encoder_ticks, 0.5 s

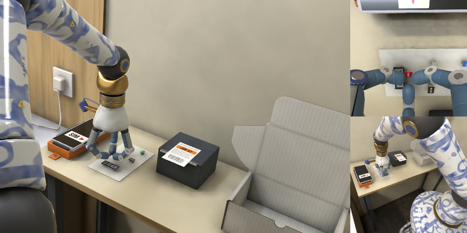R joints -58 43 -47 101 36 53 26, 493 182 24, 1 -3 -100, 86 -50 2, 12, tips 0 -14 132, 12 7 133, -12 7 133. Torso joints 514. Base. Camera -156 -310 558, 80 40 -44, 50 -86 12
1391,2533,1512,3199,2456,2651,2342,12,0,-14,132,12,7,133,-12,7,133,514,0,0,2048

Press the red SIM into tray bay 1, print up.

1376,2519,1513,3238,2455,2628,2339,12,0,-14,132,12,7,133,-12,7,133,514,0,0,2048
